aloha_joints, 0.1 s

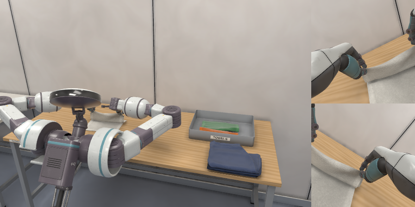R joints 129 28 -92 107 32 -72 85, 851 79 900, 38 11 -92, 92 9 39, 0, tips 23 52 151, 31 72 154, 5 68 153. L joints -32 113 67 118 37 -52 80, 825 311 913, 40 -4 -92, -91 -9 -40, 0, tips 23 -49 152, 30 -69 155, 6 -66 153. Torso joints 253. Base. Camera -904 -743 1799, 88 27 -40, 28 -96 -2
[-0.563, 1.977, 1.169, 2.056, 0.641, -0.914, 1.403, 0.00, 0.023, -0.049, 0.152, 0.030, -0.069, 0.155, 0.006, -0.066, 0.153, 2.249, 0.485, -1.605, 1.864, 0.560, -1.250, 1.484, 0.00, 0.023, 0.052, 0.151, 0.031, 0.072, 0.154, 0.005, 0.068, 0.153, 0.253, 0.000, 0.000, 0.000]

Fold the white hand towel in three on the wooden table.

[-0.542, 1.982, 1.169, 2.062, 0.679, -0.950, 1.392, 0.00, 0.023, -0.063, 0.147, 0.029, -0.057, 0.151, 0.006, -0.064, 0.152, 2.257, 0.487, -1.595, 1.854, 0.595, -1.232, 1.455, 0.00, 0.023, 0.062, 0.147, 0.030, 0.061, 0.150, 0.006, 0.065, 0.152, 0.253, 0.000, 0.000, 0.000]
